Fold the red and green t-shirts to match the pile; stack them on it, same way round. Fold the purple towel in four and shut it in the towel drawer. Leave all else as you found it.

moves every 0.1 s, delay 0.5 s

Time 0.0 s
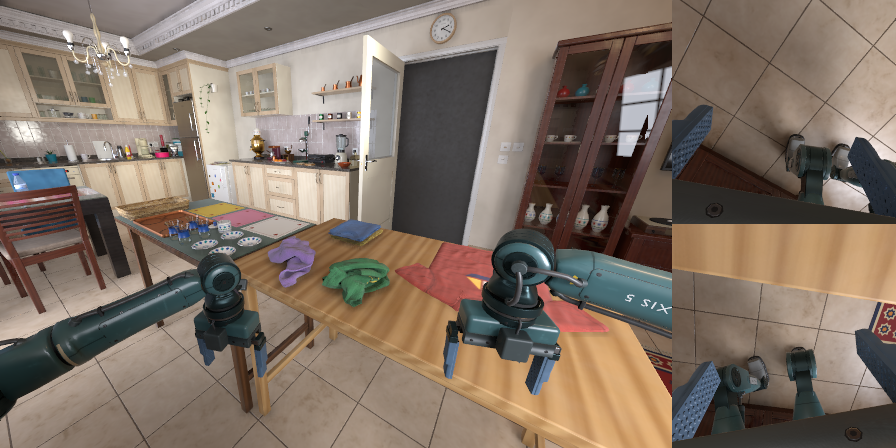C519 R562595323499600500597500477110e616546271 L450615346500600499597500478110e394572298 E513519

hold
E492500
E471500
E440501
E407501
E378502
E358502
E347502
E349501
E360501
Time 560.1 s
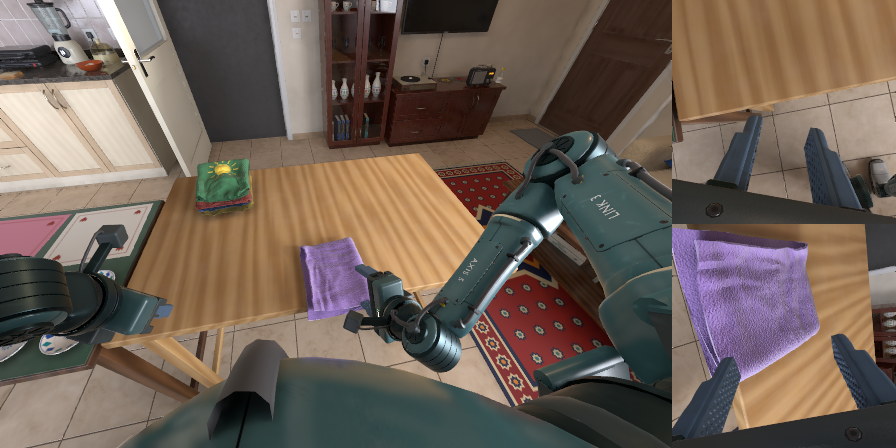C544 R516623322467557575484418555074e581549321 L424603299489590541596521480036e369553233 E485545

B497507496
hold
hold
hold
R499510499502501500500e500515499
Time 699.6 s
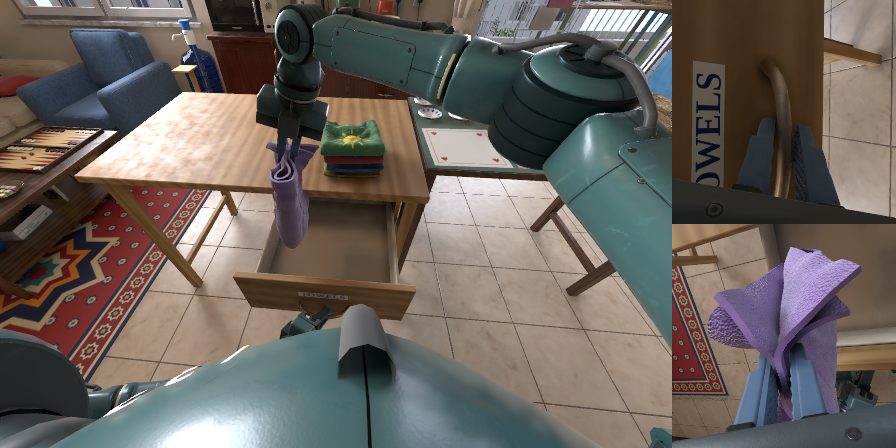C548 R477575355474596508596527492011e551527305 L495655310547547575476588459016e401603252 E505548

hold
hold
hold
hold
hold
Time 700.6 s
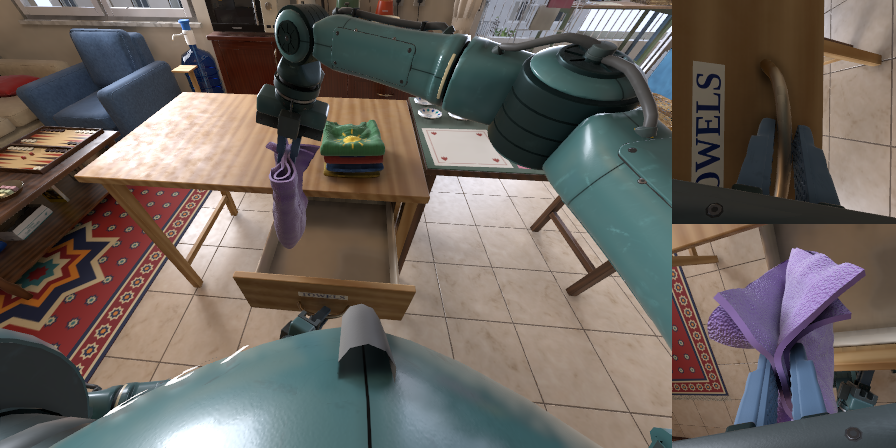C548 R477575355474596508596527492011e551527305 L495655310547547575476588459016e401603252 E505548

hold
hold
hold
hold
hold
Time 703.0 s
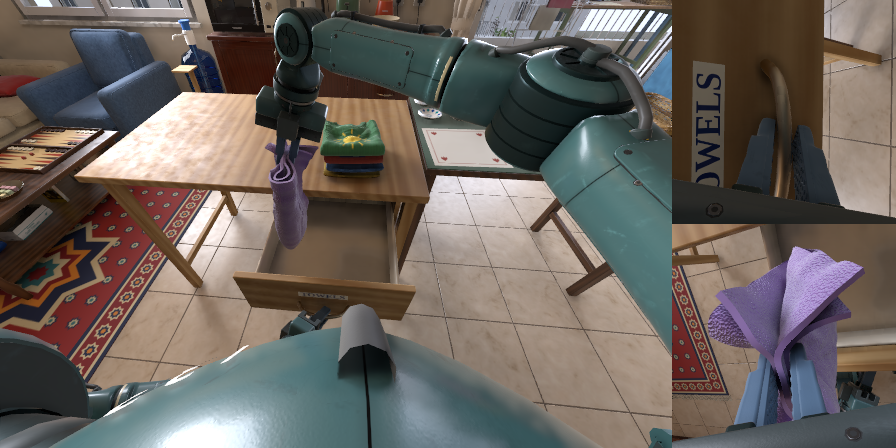C548 R475577355472596508596528493011e550529305 L495655310547547575476588459016e401603252 E505548

R489515501500500502500
R490515501
R494515501500501502500
R495515500
R495515500501500502500
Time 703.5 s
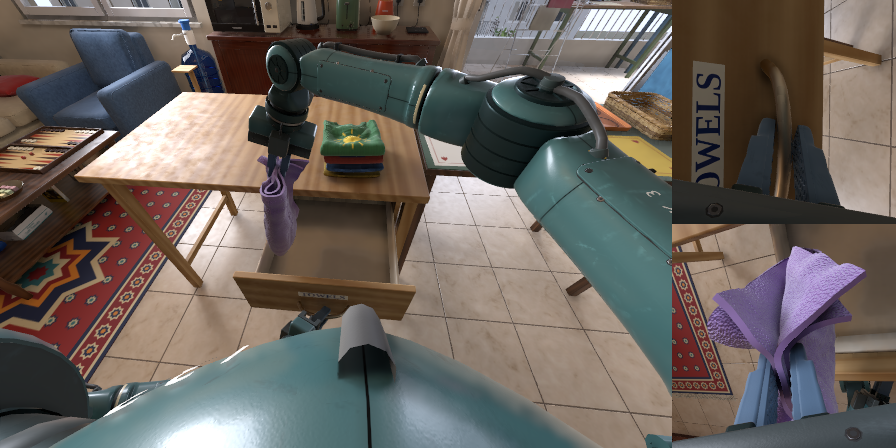C548 R469585356470595507595530493011e545534305 L495655310547547575476588459016e401603252 E505548

R494516500
R495516501500500502500
R495516500
R495515500500501502500e495506500
R494515500
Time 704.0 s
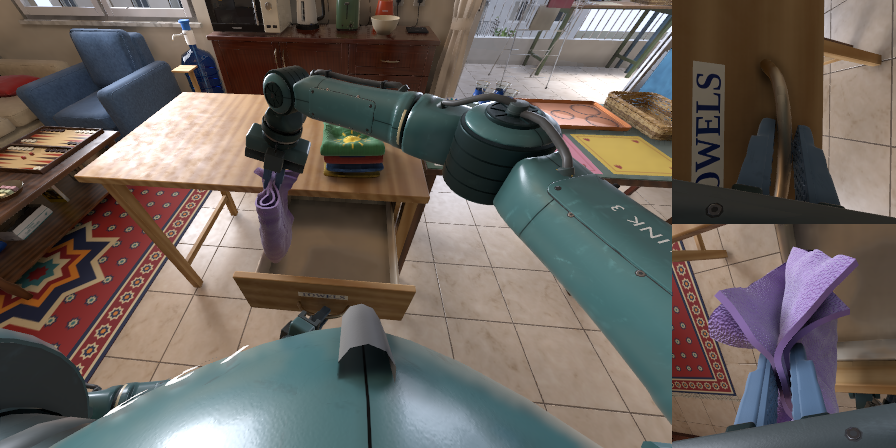C548 R466593356468595507594532493011e542538305 L495655310547547575476588459016e401603252 E505548

R495515501500500502500
R495516501500500502500
R496515500
R500514500501500502500
R505513499
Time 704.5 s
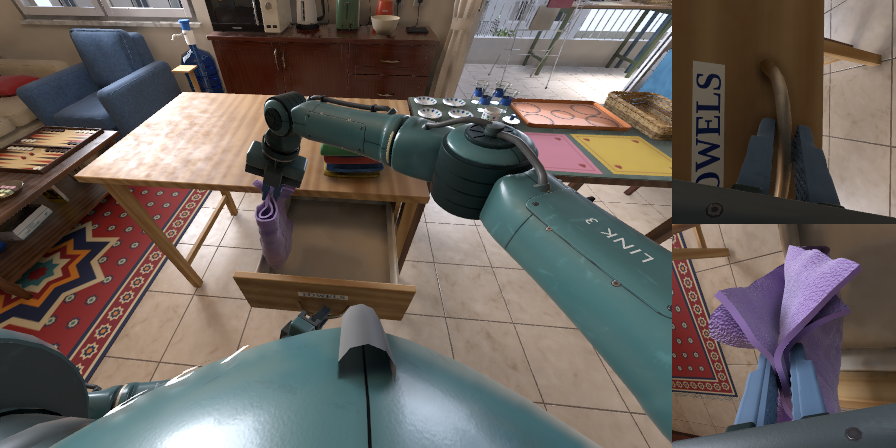C548 R463602356466594508594534493011e540543304 L495655310547547575476588459016e401603252 E505548

R508512499500501502500
R508511499
R509510500500500502500
R510508499
R512506499500500502500
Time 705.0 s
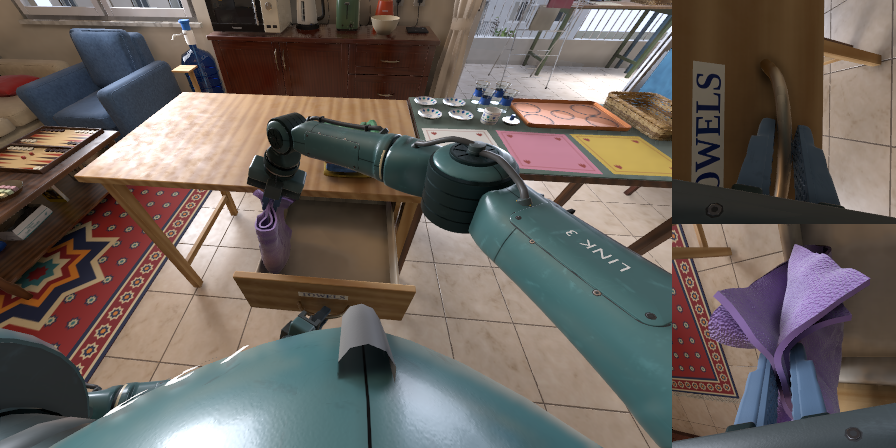C548 R462610356464593508593536494011e538548304 L496655310547547575476588459016e401603252 E505548

R511506498
R511507498500500502500
R512508498
R512508499500500502500
R511507499e513501501
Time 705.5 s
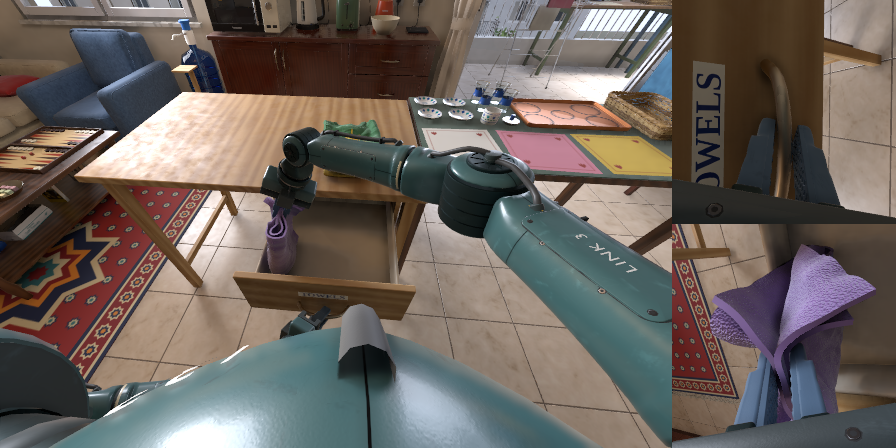C548 R468616356462592508592539494011e546552305 L495655310547547575476588459016e401603252 E505548

R512507499500500502500
R513508499500500502500
R514509498
R513509498500500502500
R512509499
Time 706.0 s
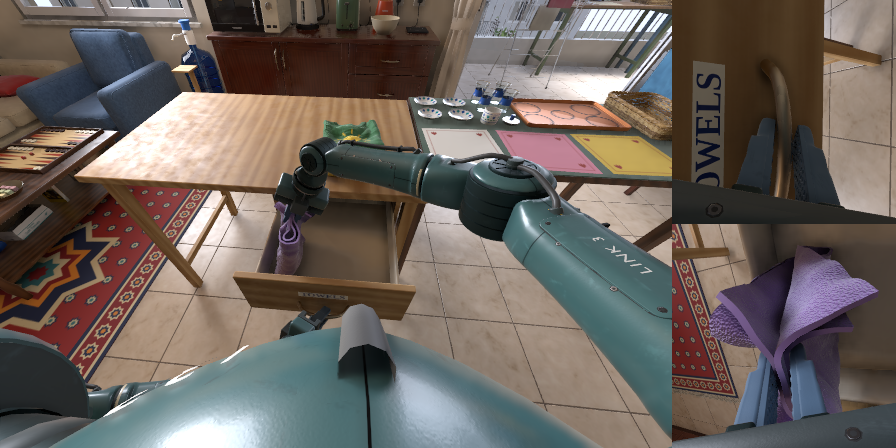C548 R473620355460591508591540494011e552554305 L495655310547547575476588459016e401603252 E505548

R513509499500500502500
R513508499
R512508499500500502500
R507505499
hold
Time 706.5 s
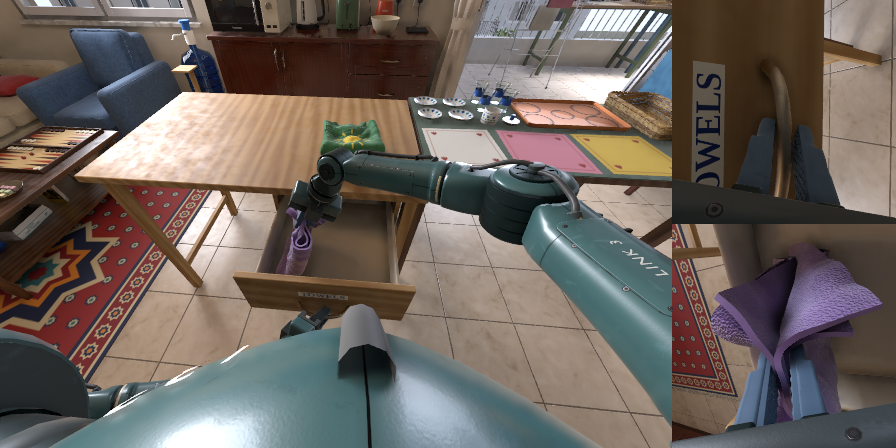C548 R480624355458590508590543494011e560556305 L495655310547547575476588459016e401603252 E505548

hold
hold
hold
hold
R500499500
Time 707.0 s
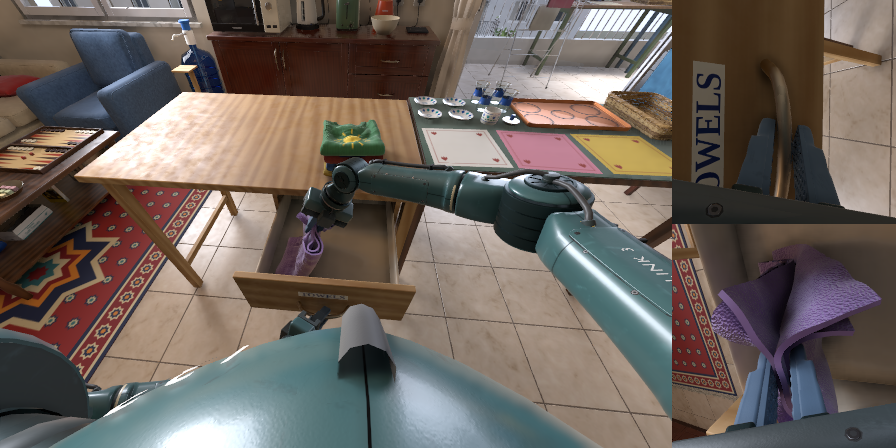C548 R485628354456590508590544495011e566559304 L495655310547547575476588459016e401603252 E505548

hold
hold
hold
hold
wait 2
R504503499
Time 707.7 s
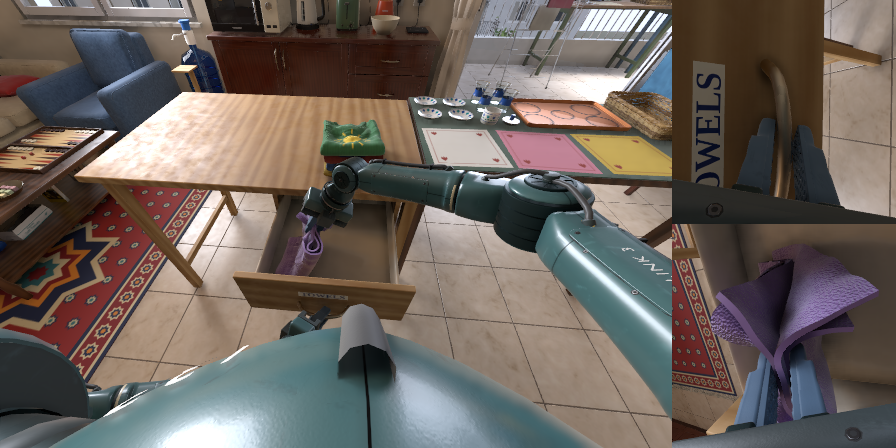C548 R485628354456590508590544495011e566559304 L495655310547547575476588459016e401603252 E505548

R509507499500501501500
R511509499
R511509499500500502500
R510509498500500502500
R511509499
R510508499500501501500
R511508499e509501498
R510508498500500502500
R510508499
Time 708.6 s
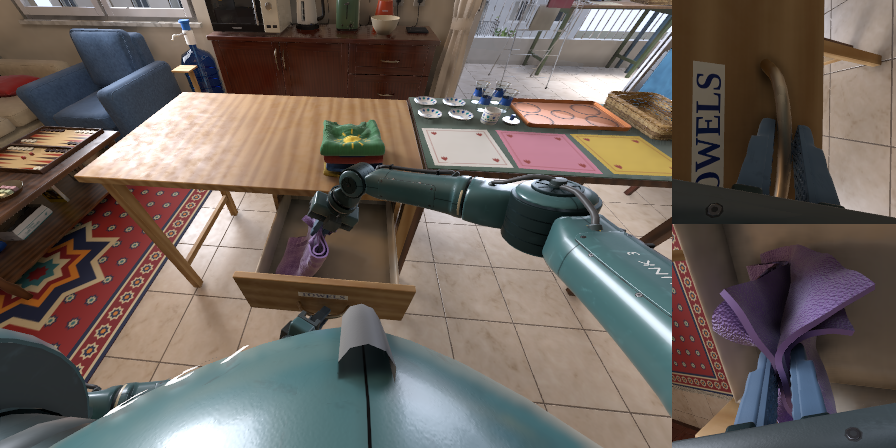C548 R489631354456589509589545494011e569561303 L495655310547547575476588459016e401603252 E505548

R511509499
R511508499
R511507499500501502500
R510507499
R510507499500500502500
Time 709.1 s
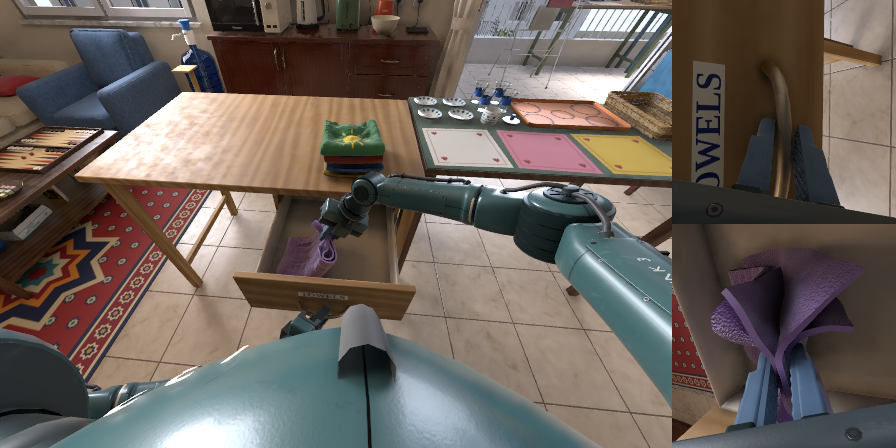C548 R496636353454588509588547494011e575563301 L496655310547547575476588459016e401603252 E505548

R510507499
R511507499
R510507498500500501500
R510507499501500502500
R510508499
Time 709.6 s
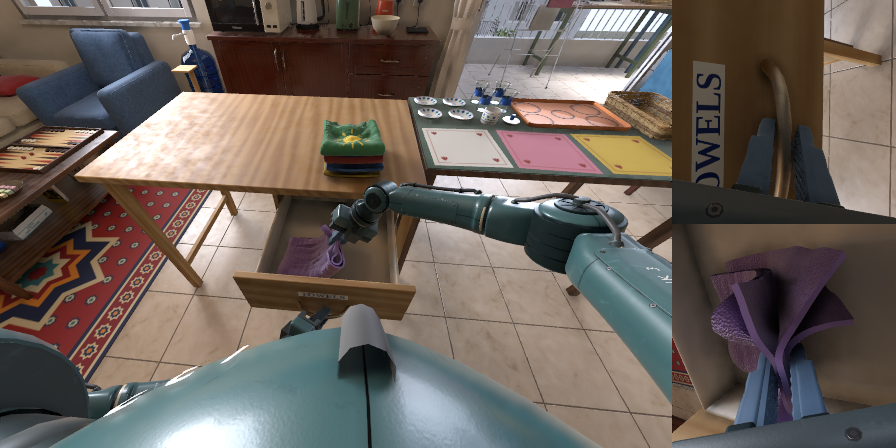C548 R501641353452588509587548494011e579566299 L495655310547547575476588459016e401603252 E505548

R511509499
R512510499
R512510499
R510511499
R506512499
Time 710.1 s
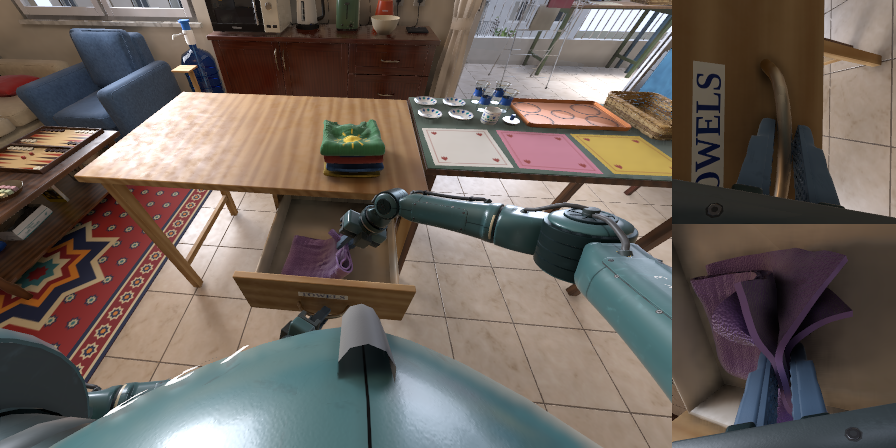C548 R506644352451587509587549494011e582568297 L495655310547547575476588459016e401603252 E505548

R501513500
R497513500
R497512500
R498507500
hold
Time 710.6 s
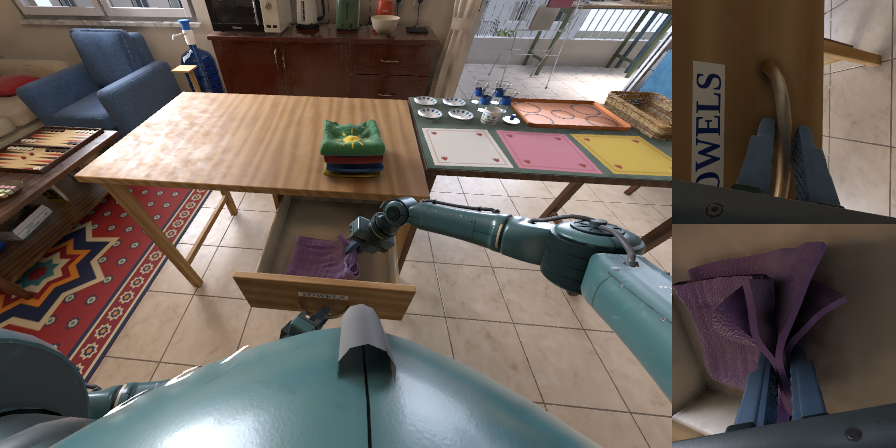C548 R513651352451587509587550494011e585572295 L495655310547547575476588459016e401603252 E505548

hold
hold
hold
hold
hold
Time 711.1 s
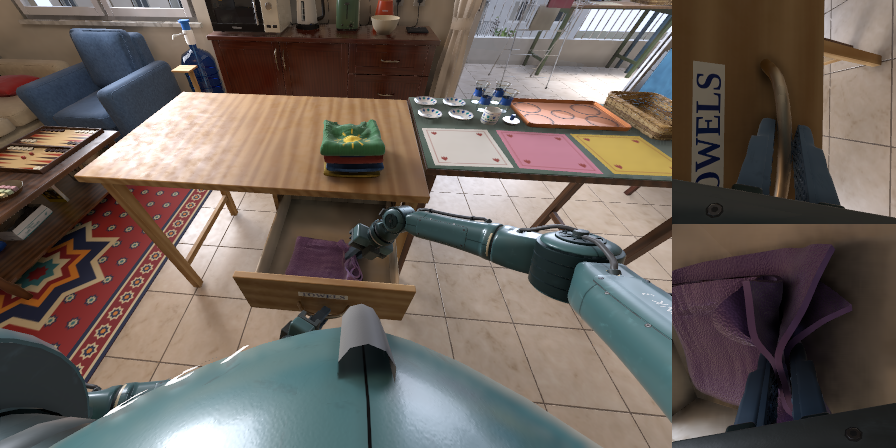C548 R512656351451587509587550494011e582575294 L495655310547547575476588459016e401603252 E505548

R500500500500500500534
Re499497502
hold
R500499500
hold
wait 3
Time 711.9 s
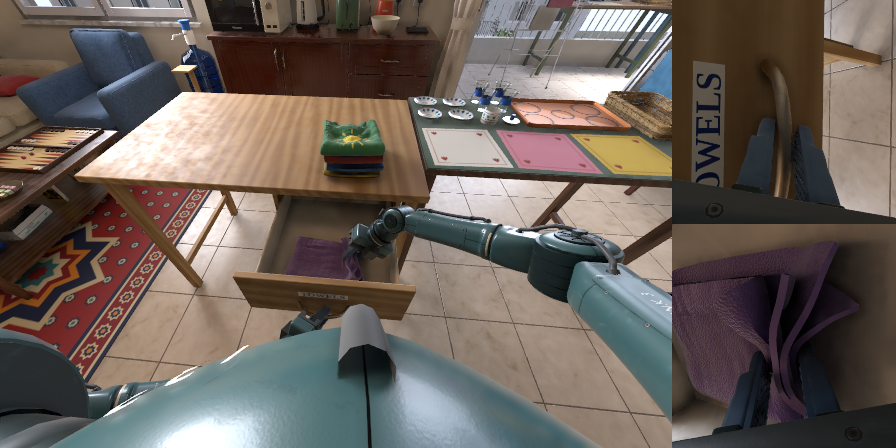C548 R512656352451587509587549494027e582575295 L495655310547547575476588459016e401603252 E505548

hold
R500499500
R501498499
R505497499499500496500
R509497499499500493500
R510496499499500492500
R511496499499500491500
R512496500499501491500
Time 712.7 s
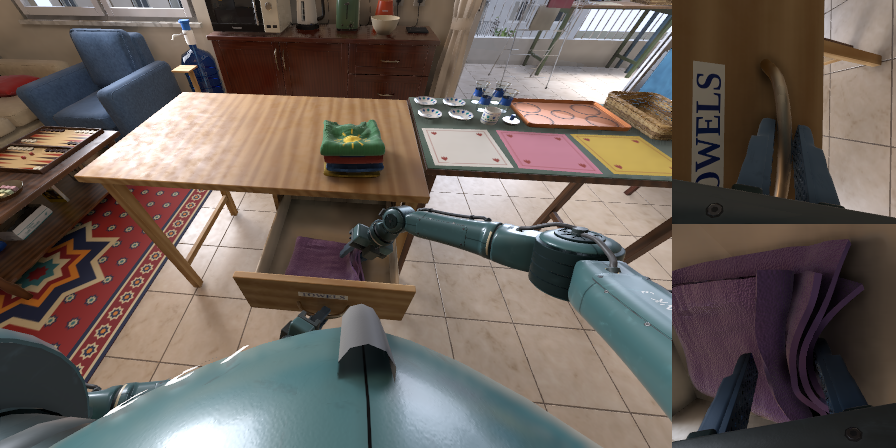C548 R512656351451587509587550494045e582574295 L495655310547547575476588459016e401603252 E505548

R511496499499501492500
R511494498500500493500
R511492499500500494500
R510490499499500494500
R510491499499500494500
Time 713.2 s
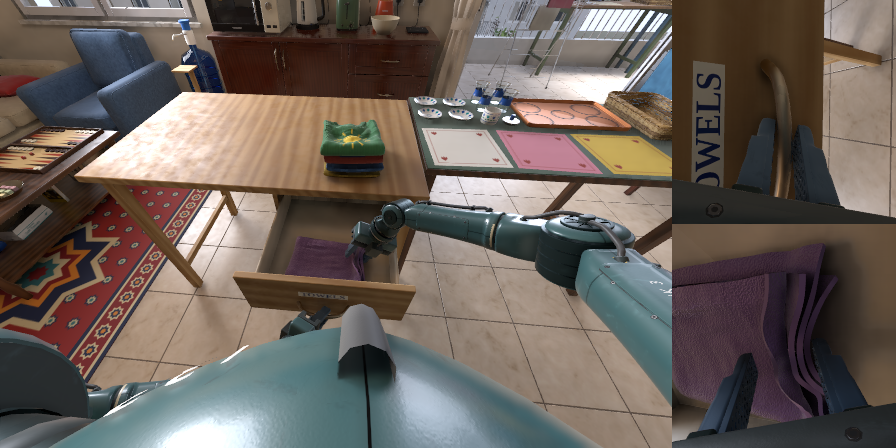C548 R517654351463592508592538493045e582570297 L495655310547547575476588459016e401603252 E505548

R509491498500500494500
R509490498500501495500
R506487499499500497500e504486502
R505486499
R503484499500500499500
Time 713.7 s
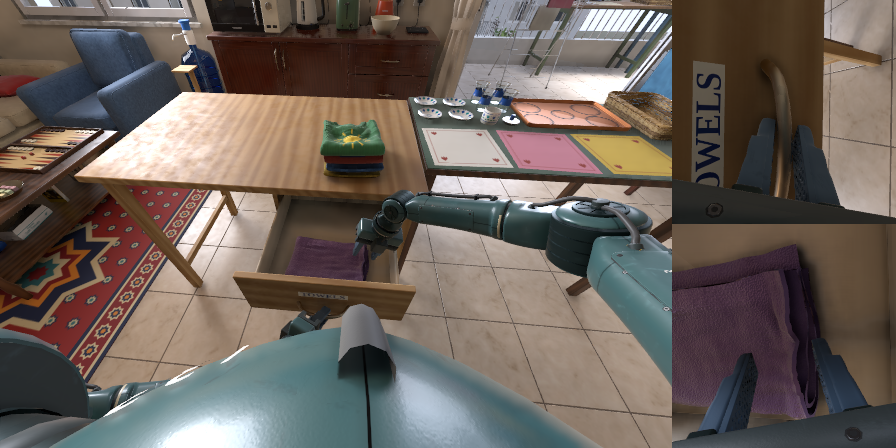C548 R523650351475597507596525492045e584564299 L495655310547547575476588459016e401603252 E505548

R503484498
R502484498
R503484499
R504484499
R503484498500500499500
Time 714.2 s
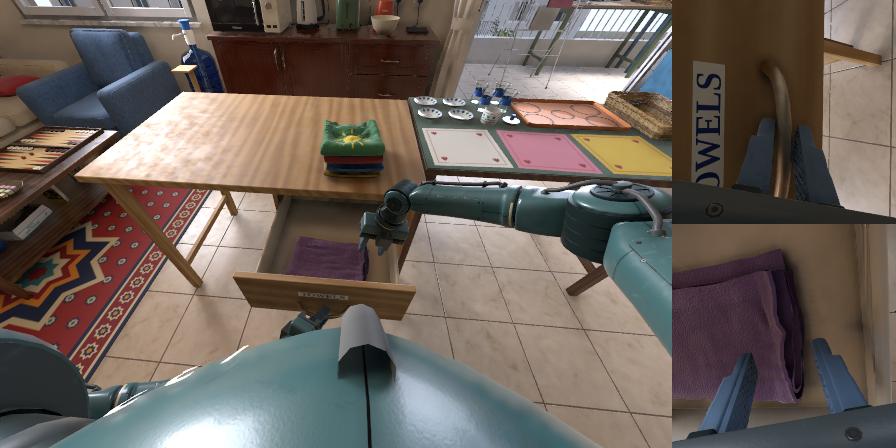C548 R526643350480598507598520492045e587558299 L495655310547547575476588459016e401603252 E505548

R503484498
R503484499
R504485499
R503484498
R503484498499500499500
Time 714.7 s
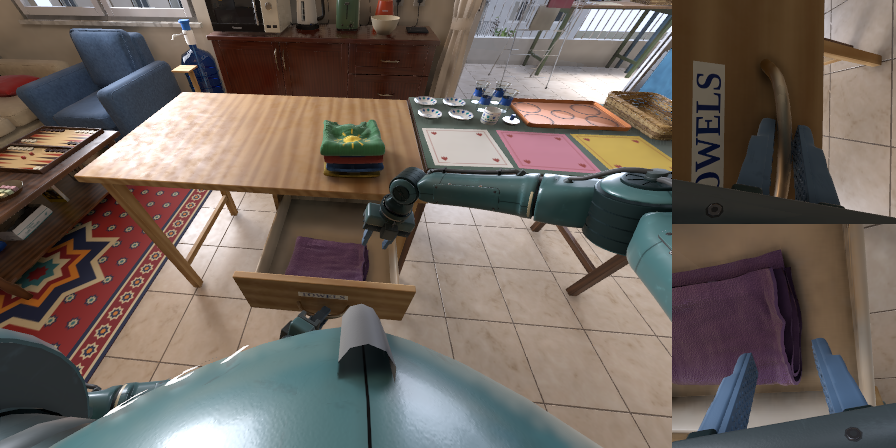C548 R528635349481598507598520492045e590553299 L495655310547547575476588459016e401603252 E505548

R503484498e503489500
R503484499e504488499
R503485499e505489498
R503484499500500499500
R503486498
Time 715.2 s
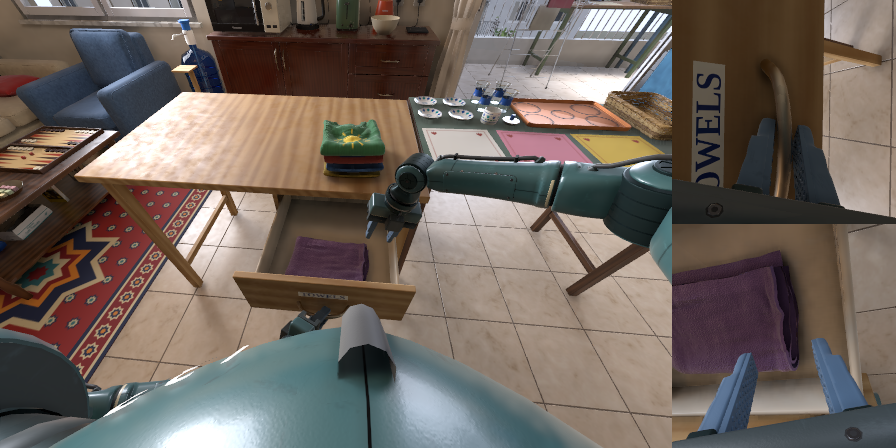C548 R529626349482598507598519492045e593548298 L495655310547547575476588459016e401603252 E505548

R502491499
hold
hold
hold
R506489492500500500540
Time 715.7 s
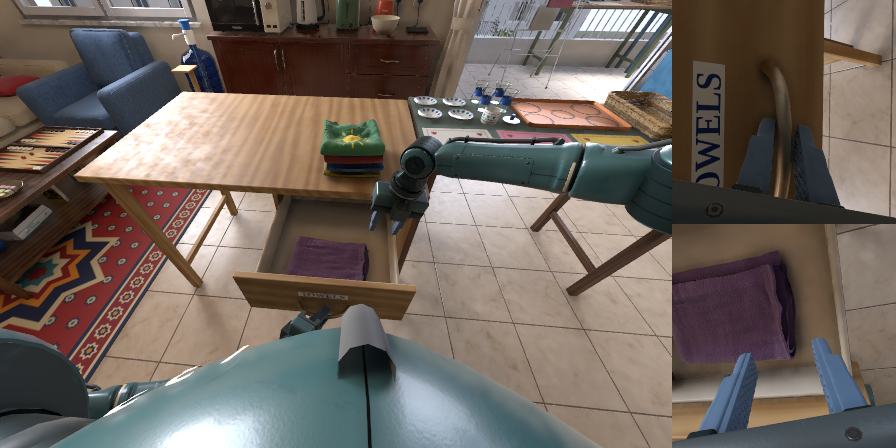C548 R531618348483598506598517492045e595543297 L495655310547547575476588459016e401603252 E505548

R513478485500500500540
R516471482501500500540
R516473482500500500540
R516473482500500500540
R516474482500500500537
R516478478499500500500e520488482
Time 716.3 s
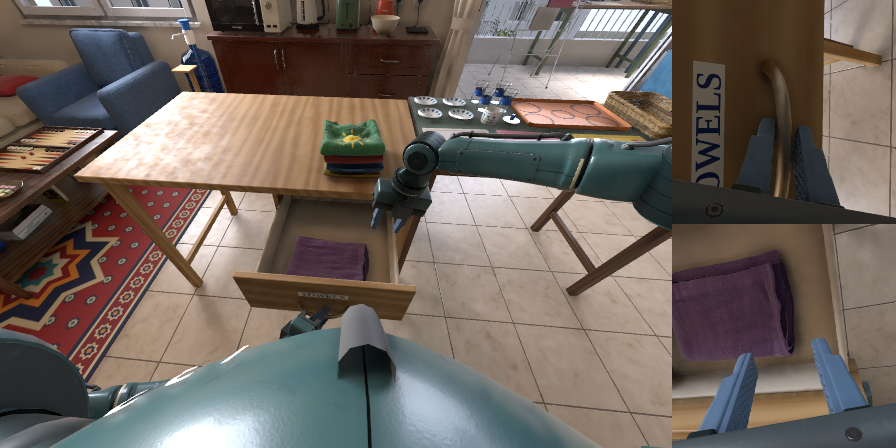C548 R533614346483598506598517492050e600540295 L496655310547547575476588459016e401603252 E505548

R517483474498500500500e519489481
R517485471498500500500
R517486471498500500500
R517485471498500500500
R516486472498499500500
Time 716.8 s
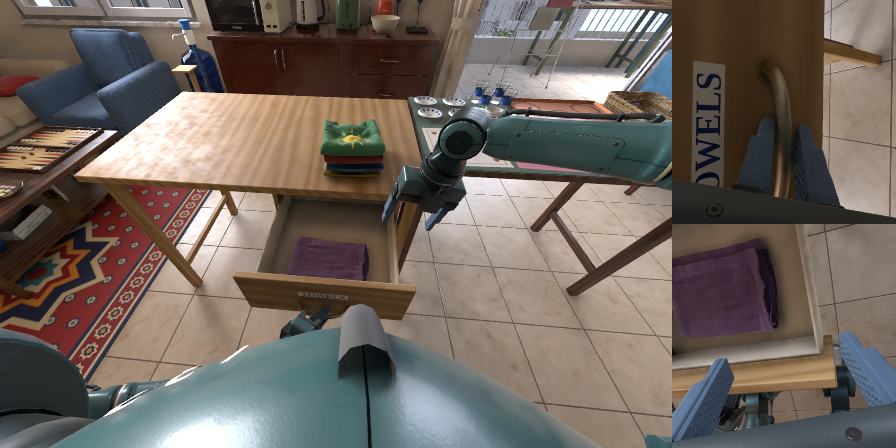C548 R541600337483598507598518492095e611533286 L495655310547547575476588459016e401603252 E505548

R516486472498499500500
R515486474498500500500
R510491483
R504497493499500500500
hold
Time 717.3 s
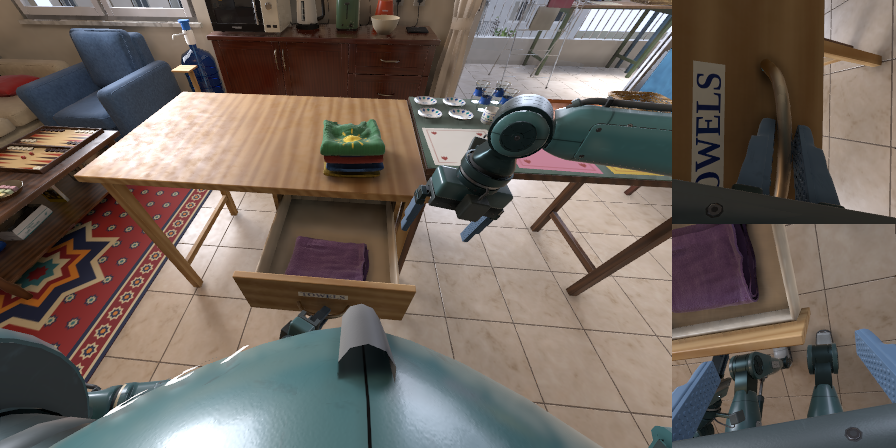C548 R550592322483598504598518491109e621530274 L495655310547547575477588459016e401603252 E505548

hold
hold
L500501499
L501501504
L501501510
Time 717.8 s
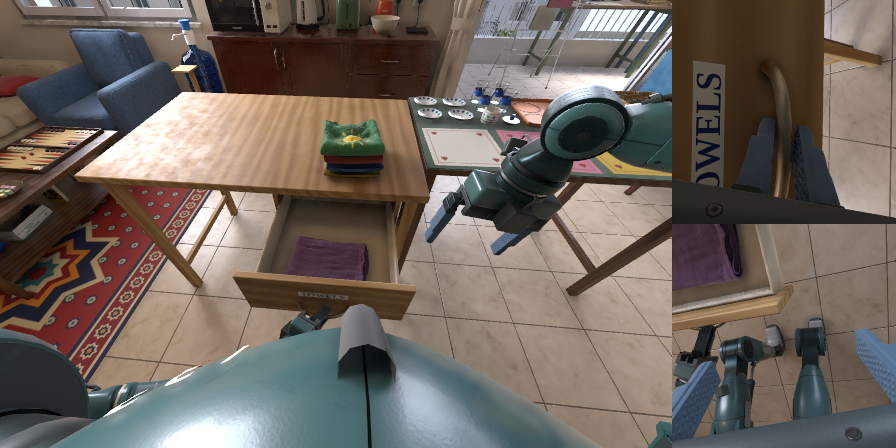C548 R555587313482598502598518491109e626530267 L495655310547547575477588459016e401603252 E505548

L502501518
L502501521
L502500521
L502500520
L502500521
L502500521
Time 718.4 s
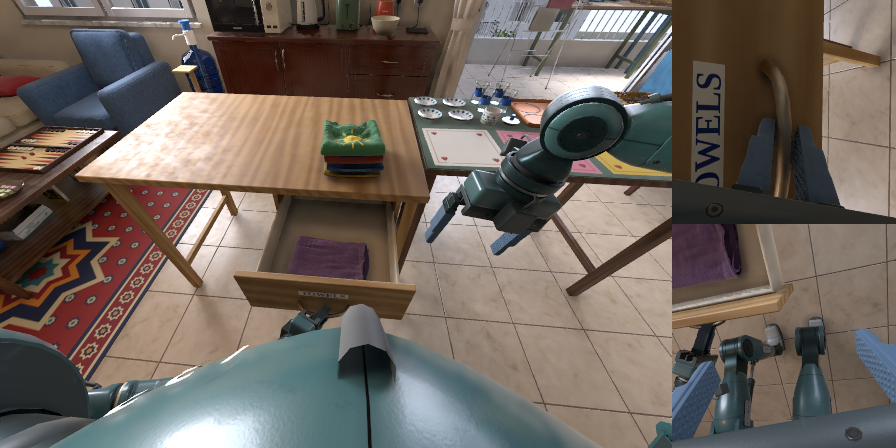C548 R555587313483598502598518491109e626530267 L496655312547548574476588458016e402603255 E505548

L502500521
L502500521
L502500521
L502500521
L502500521e505496517
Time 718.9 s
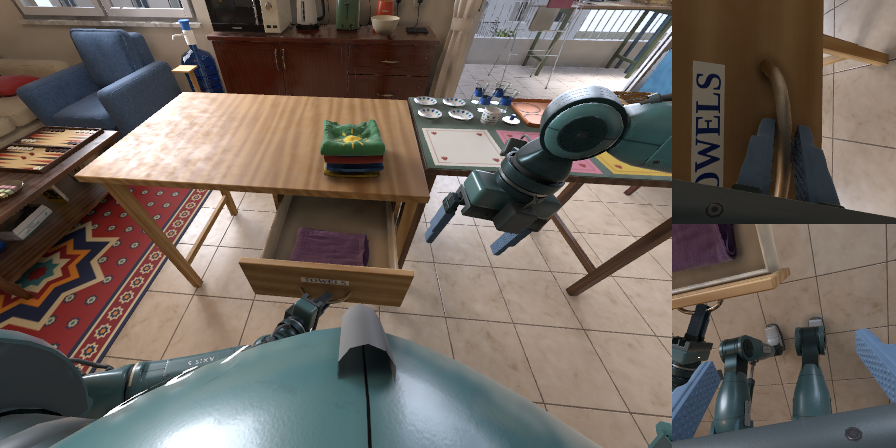C548 R555587313483598502598518491109e626530267 L497655321547548574476588458016e404603260 E505548

L502500521e506495517
L502500521e506496516
L502500521
L502500520
L502500521
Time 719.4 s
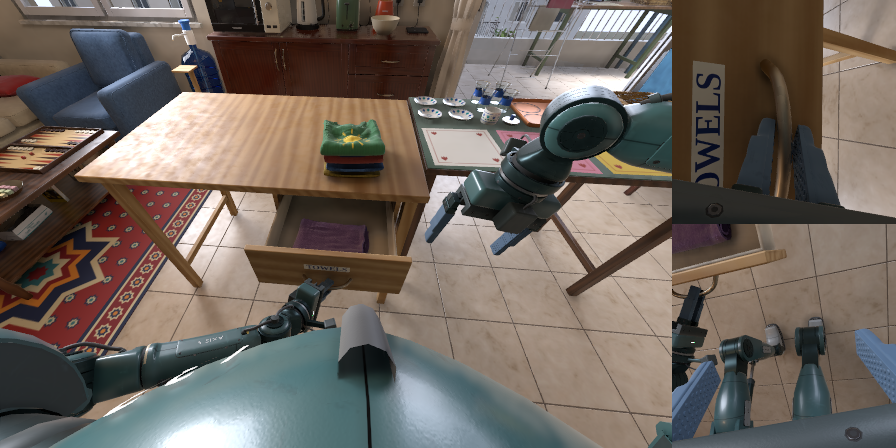C548 R555587313483598502598518491109e626530267 L498655331547548574476588458016e406603265 E505548

L502500521
L502500521
L502500520
L502500520
L502500521
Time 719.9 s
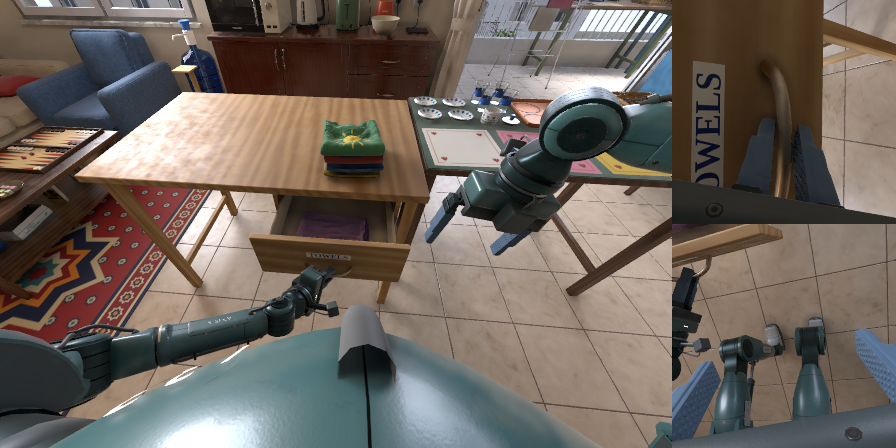C548 R555588313483598502598518491109e626530267 L498655340547548574476588458016e409602270 E505548

L502500521
L502500520
L502500520
L502500520
L502499521
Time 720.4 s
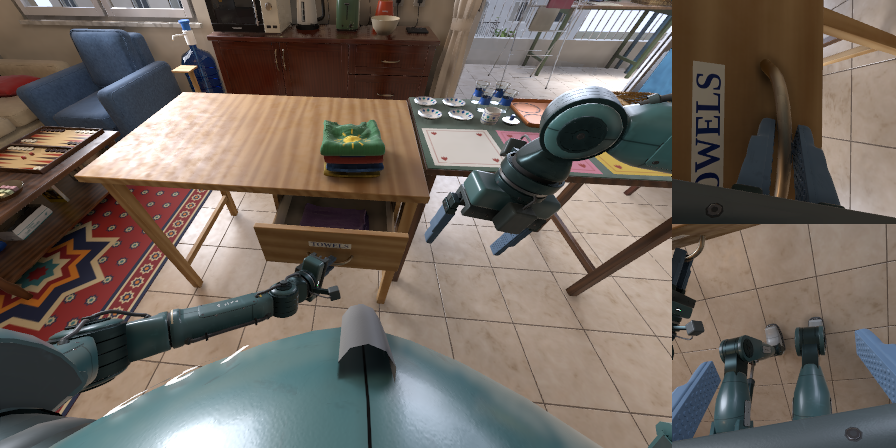C548 R555588313483598502598518491109e626530267 L499655350547548574476588458016e413601276 E505548

L502499521
L502499521
L502499520
L502499520
L502499520
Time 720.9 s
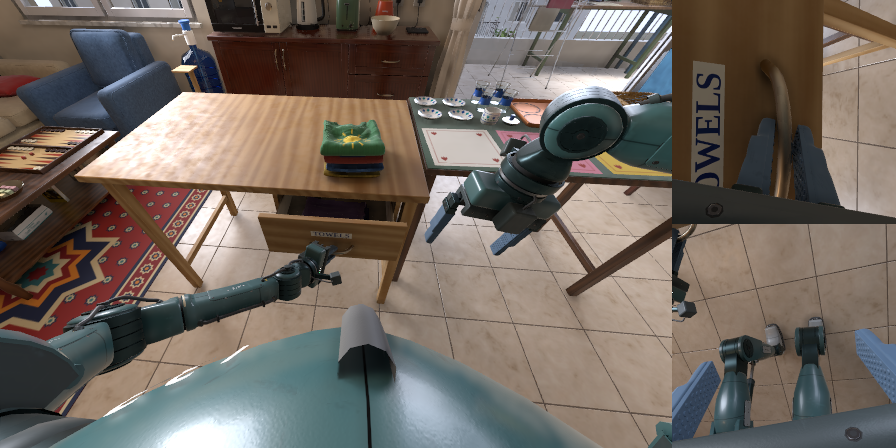C548 R555588313483598502598518491109e626530267 L500655358547548574476588458016e416600280 E505548

L502499518
L502499515
L501499513
L501499512
L501499509
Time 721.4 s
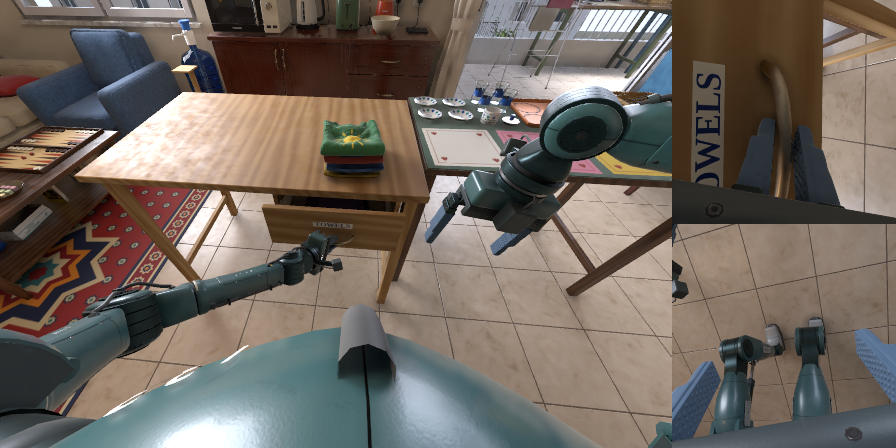C548 R555588313483598502598518491109e626530267 L501655369547548574476588458016e422598286 E505548

hold
hold
hold
L501499504
L501499506
